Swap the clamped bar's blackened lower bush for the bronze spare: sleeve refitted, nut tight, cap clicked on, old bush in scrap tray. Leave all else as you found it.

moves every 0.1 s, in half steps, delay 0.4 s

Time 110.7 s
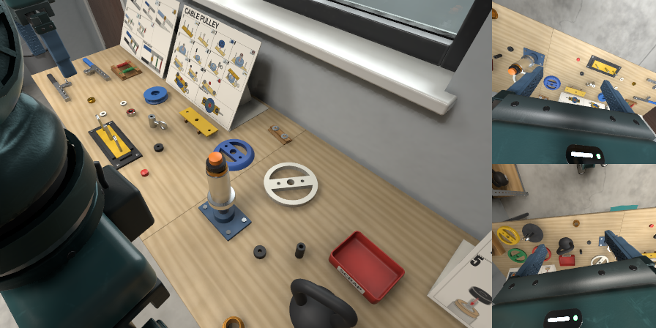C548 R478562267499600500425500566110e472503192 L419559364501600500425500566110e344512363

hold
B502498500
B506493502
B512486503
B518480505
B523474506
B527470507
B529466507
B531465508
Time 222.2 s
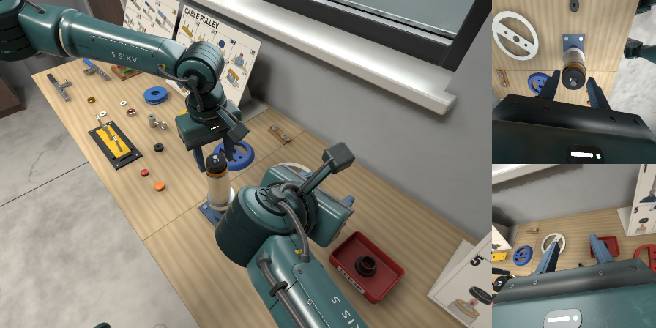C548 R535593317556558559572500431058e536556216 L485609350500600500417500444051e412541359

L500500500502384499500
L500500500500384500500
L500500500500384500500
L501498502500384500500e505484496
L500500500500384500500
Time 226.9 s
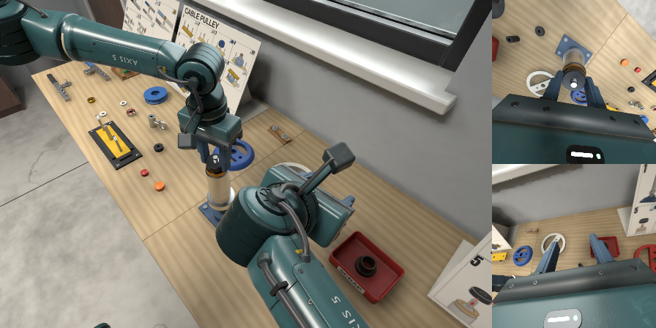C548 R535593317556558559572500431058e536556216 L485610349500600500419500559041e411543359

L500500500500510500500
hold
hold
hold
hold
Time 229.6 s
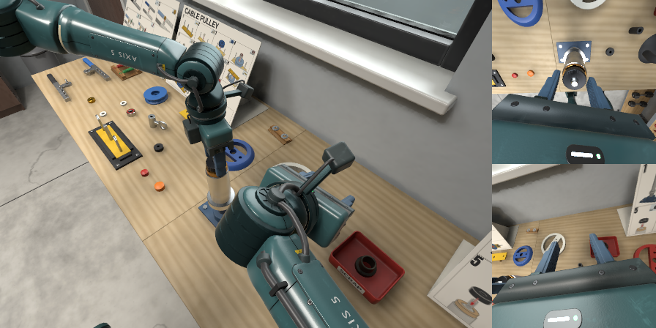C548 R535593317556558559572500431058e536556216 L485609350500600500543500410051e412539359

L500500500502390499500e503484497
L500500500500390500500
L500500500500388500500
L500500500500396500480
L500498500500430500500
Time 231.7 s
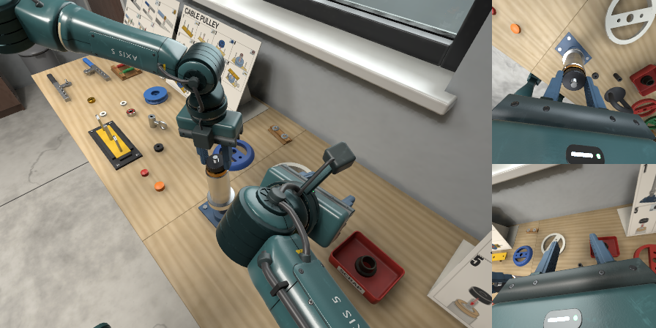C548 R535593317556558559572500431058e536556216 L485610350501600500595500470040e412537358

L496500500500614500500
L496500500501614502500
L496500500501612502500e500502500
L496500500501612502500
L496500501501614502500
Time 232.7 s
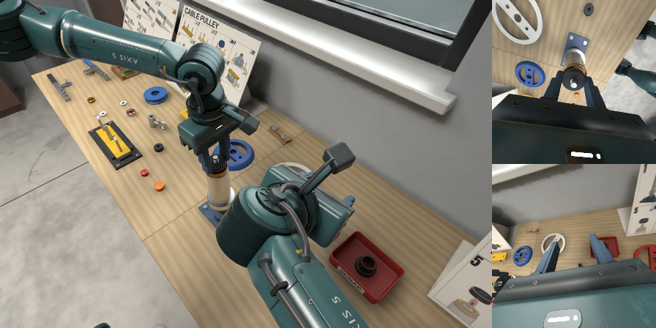C548 R535593317556558559572500431058e536556216 L485610349501600500424500435040e412541359

L497500503501550502500
L499500503501532502500
L499500503500530500500
L499500503500530500500
L499500503501530502500
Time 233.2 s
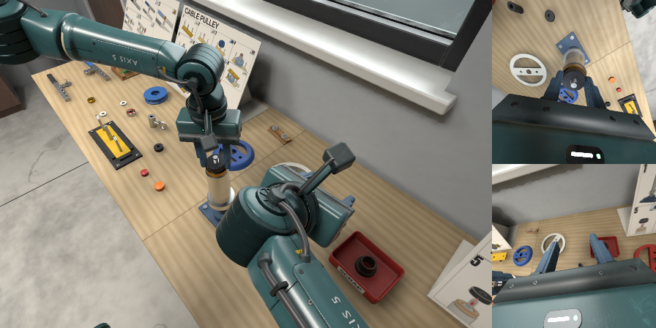C548 R535593317556558559572500431058e536556216 L485610349500600500401500514040e411542359

L499500503500530500500
L499500503500528500500
L499500503500522500500
L499500503500516500500
L499500503500512500500
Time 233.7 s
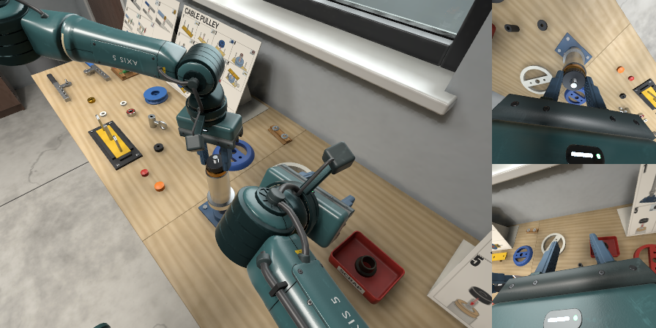C548 R535593316556558559572500431058e536556216 L485610349500600500408500539040e411543359

L498500501500512500500
L500500500500498500500
hold
hold
hold
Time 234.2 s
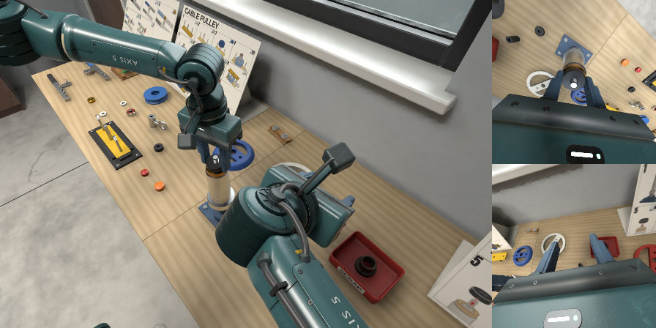C548 R535593317556558559572500431058e536556216 L485610350500600500414500551040e411543359

hold
L500500500500498500514
hold
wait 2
L500494500
L500484500
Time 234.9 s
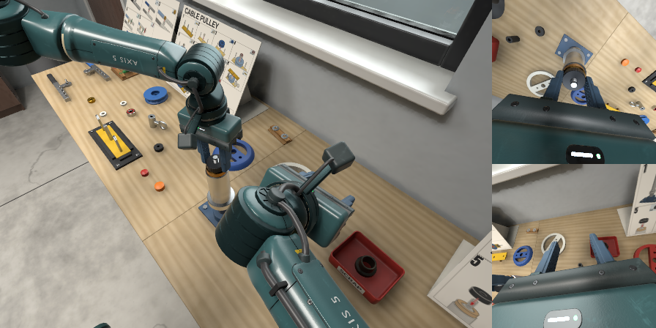C548 R535593317556558559572500431058e536556216 L485610350501600500414501551040e411543359

L498468501
L494450502
L482444509500500500497
L464456519
L448480527
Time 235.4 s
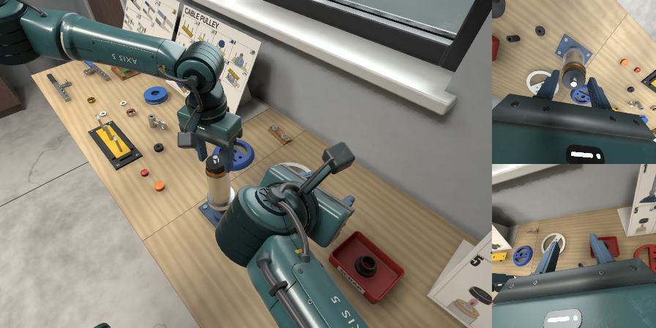C548 R535593317556558559572500431058e536556216 L485609350500600500413501550054e411542359

L440510533
L434536535501500502500
L430560534
L430574534
L433580533
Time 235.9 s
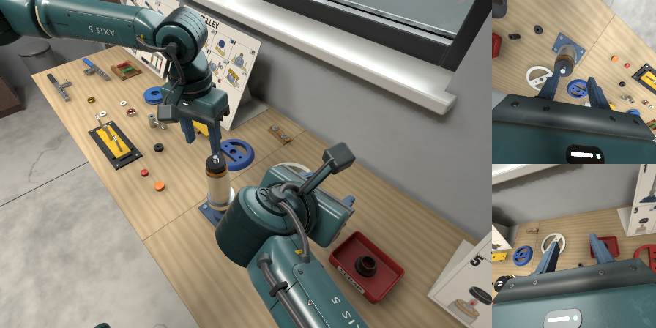C548 R535593317556558559572500431058e536556216 L478598353501600500413501550051e404537363

L437582531
L439584531
L439586531
L439586531e454530503
L443582529e460526501
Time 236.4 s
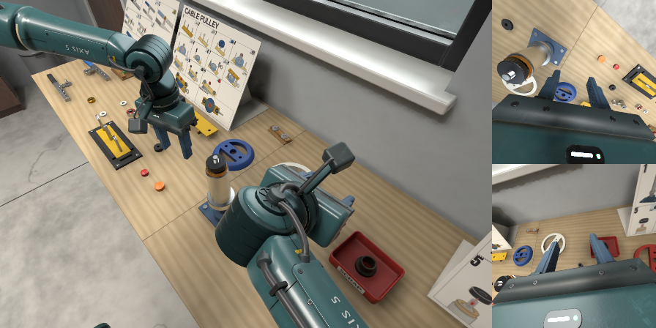C548 R535593317556558559572500431058e536556216 L461613362500600500413500550051e388543369

L446574528
L455562522
L468546517
L480528510
L489516504
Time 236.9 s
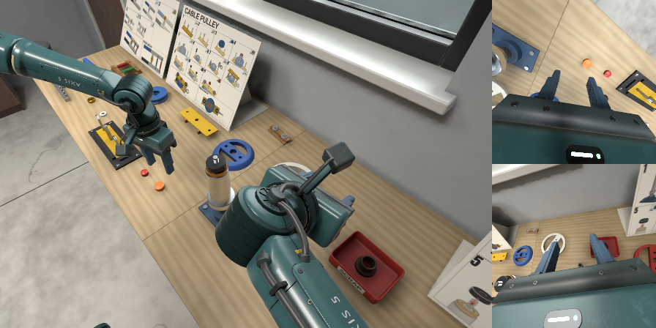C548 R535592317556558559572500431058e536556216 L445635370500600500413500550051e375552371

hold
L498502501
hold
hold
hold
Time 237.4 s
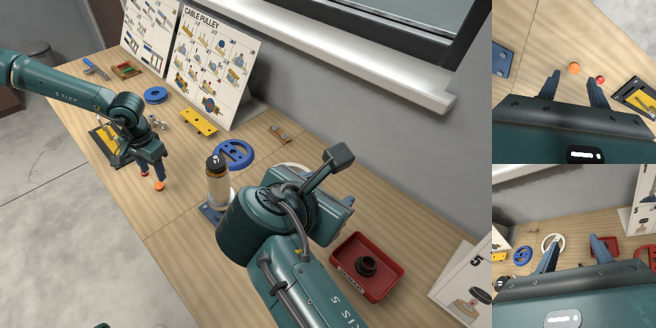C548 R535593317556558559572500431058e536556216 L437646373500600500413500550051e371557370

hold
L501514502500500500497
L503528503500500500495
L503540501
L503542501
L500540500
L501536502
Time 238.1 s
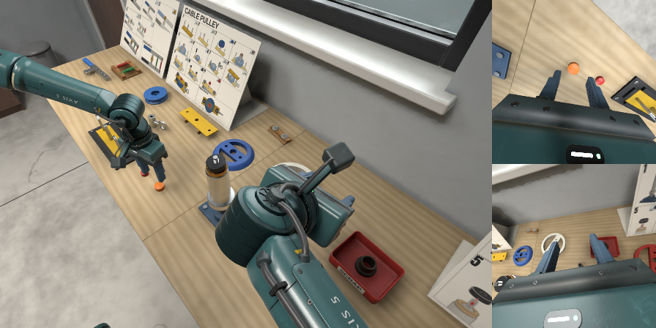C548 R535593317556558559572500431058e536556216 L437648374500600500413500550046e371557370

L498530501
L500524500
L500514500
L500506500
hold
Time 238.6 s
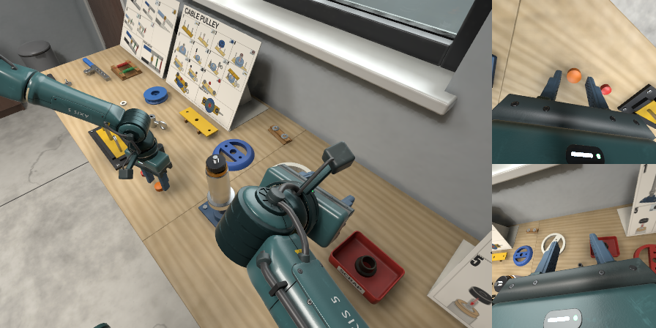C548 R535593317556558559572500431058e536556216 L437658374500600500413500550046e374563368

L500500500500500500471
hold
hold
hold
hold
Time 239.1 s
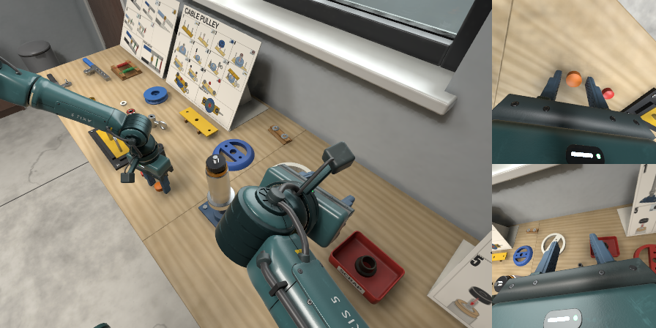C548 R535593317556558559572500431058e536556216 L437661374500600500413500550046e375565368

hold
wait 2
L500486500
L502472499
L504458499
L509450496
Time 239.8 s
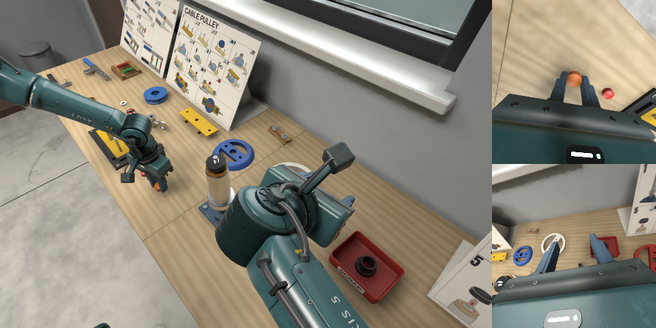C548 R535593317556558559572500431058e536556216 L437661374500600500413500550026e375565368

L520436492
L534428482
L548420474
L559414470e536460503
L563410469e548456500
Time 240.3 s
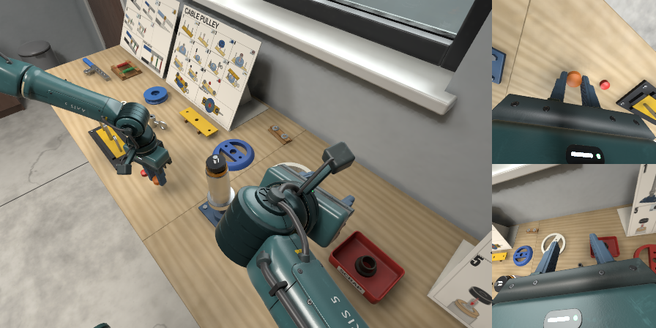C548 R535593317556558559572500431058e536556216 L439651374500600500413500550026e373561369

L563410469
L565412468
L564412466
L567412467500502500500
L568416466
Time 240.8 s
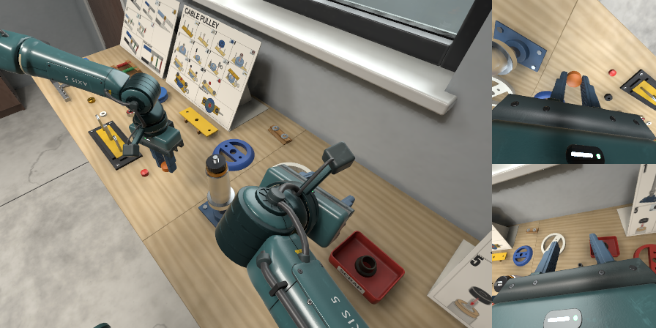C548 R535593317556558559572500431058e536556216 L452629367500600500413500550026e380551370

L569422464
L571430463
L568452464
L561478469
L542504477
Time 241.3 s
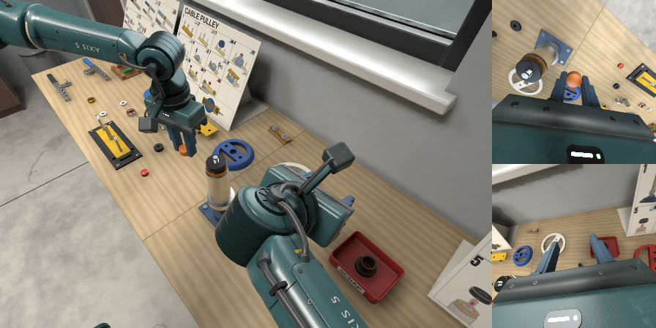C548 R535592317556558559572500431058e536556216 L468609359500600500414500551026e394542367

L525520488
L509522496
L502516499
hold
hold
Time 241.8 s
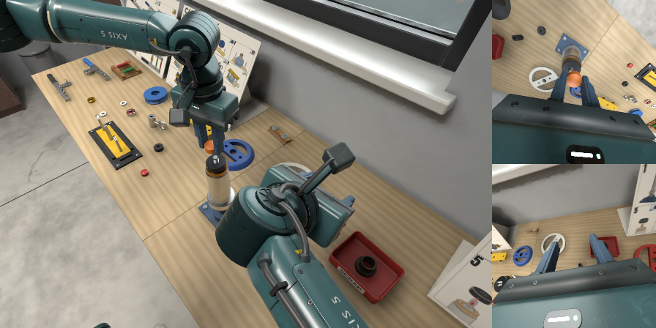C548 R535593316556558559572500431058e536556216 L484599350500600500414500551026e410538360

hold
L500502500
L499504498
L499506498
L500508500
L500510500
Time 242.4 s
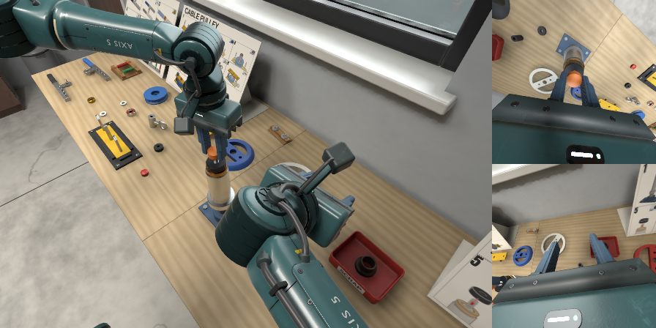C548 R535593317556558559572500431058e536556216 L485602350500600500414500551026e411540359

L500510500
L500510500
L500512500
L500512500
L500512500
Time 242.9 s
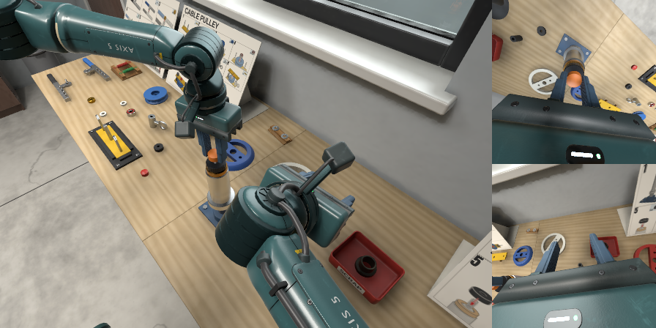C548 R535593317556558559572500431058e536556216 L485604350500600500414500551026e411541359

L500512500
L500516500
L499520498
L500524500
L501502502
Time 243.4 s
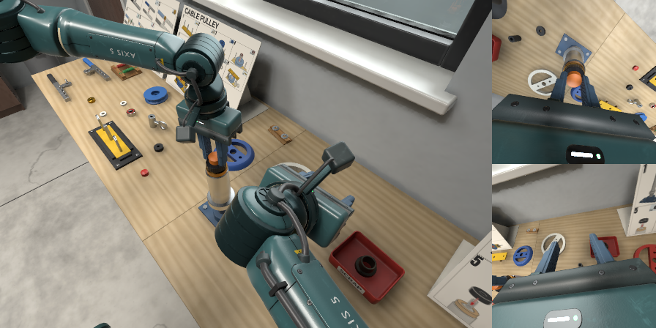C548 R534592316556558559572500431058e536556216 L485606350500600500414500551026e411542359

L500502500
hold
hold
hold
hold
